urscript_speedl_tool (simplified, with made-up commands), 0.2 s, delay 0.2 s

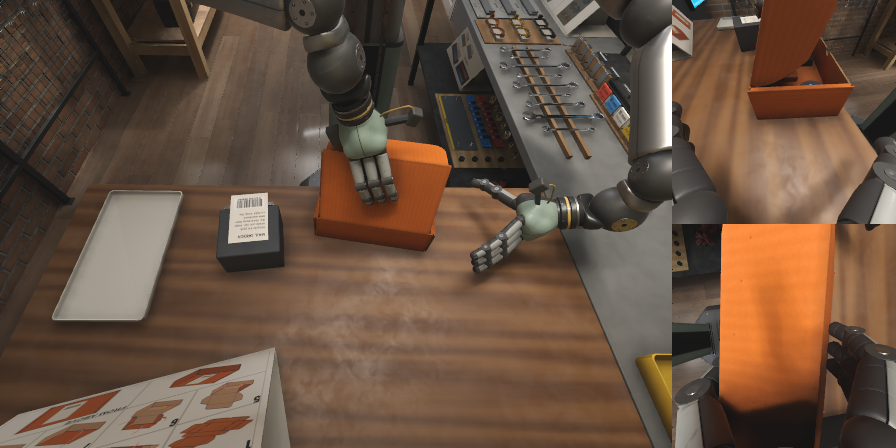R 91 461 394, 37 93 -1, -3 0 -100, 93, tips 0 -55 145, 23 56 147, 0 56 147, -23 56 146. L 281 537 338, -88 44 17, 23 9 97, 126, tips 0 102 125, 23 -102 129, 0 -102 129, -23 -102 129. Base. Camera 612, 1 86 52, 100 -2 0

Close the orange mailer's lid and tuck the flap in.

right: speedl(in_tool([0.000, 0.000, 0.000, 0.00, 0.00, 0.00]), a=5)
right: rq_move(104)
right: set_thumb([0.000, 0.000, 0.000])
right: set_index([0.000, 0.000, 0.000])
right: set_middle([0.000, 0.000, 0.000])
right: set_ring([0.000, -0.005, 0.002])
left: speedl(in_tool([-0.007, 0.036, 0.055, 0.01, 0.13, -0.17]), a=5)
left: rq_move(0)
left: set_thumb([0.000, 0.000, 0.000])
left: set_index([0.000, 0.000, 0.000])
left: set_middle([0.000, 0.000, 0.000])
left: set_ring([0.000, 0.000, 0.000])
set_base([0.000, 0.000, 0.00])
